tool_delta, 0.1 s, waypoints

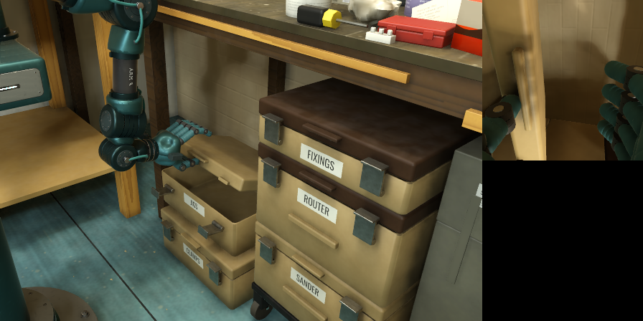R -120 572 1145, 73 22 65, 16 -98 15, 78, tips 0 -51 144, 35 46 147, 12 46 147, -12 46 147, -35 46 147. Camera 1020, 1 48 88, 100 -1 0

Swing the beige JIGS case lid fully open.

R498573516495499500506t500498500i500504500m500504500r500504500l500504500
